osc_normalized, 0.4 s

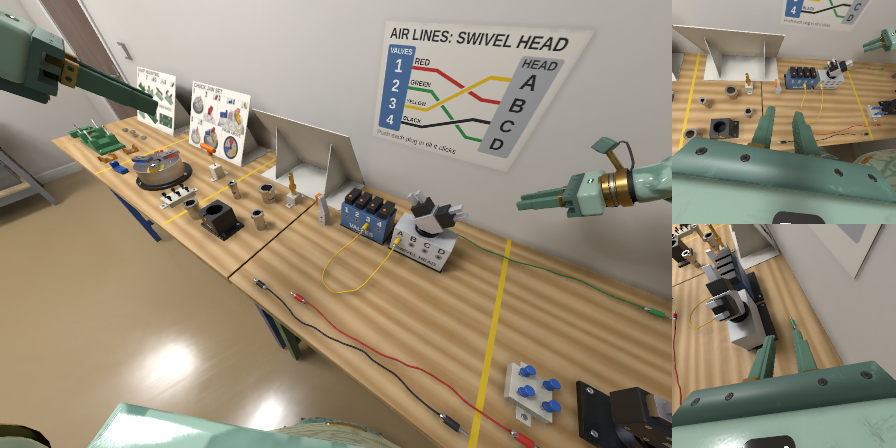R 597 -374 1094, 44 60 -67, 80 -60 -1, 26. L 429 327 1331, 58 -49 -65, -65 -76 -1, 26. Base. Camera 129 12 1434, 70 10 -71, 14 -99 0

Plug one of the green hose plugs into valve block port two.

[0.000, 0.000, 0.000, 0.000, 0.000, 0.000, 0.54, 0.000, 0.000, 0.000, 0.000, 0.000, 0.000, 0.54, 0.158, 0.011, 0.099]
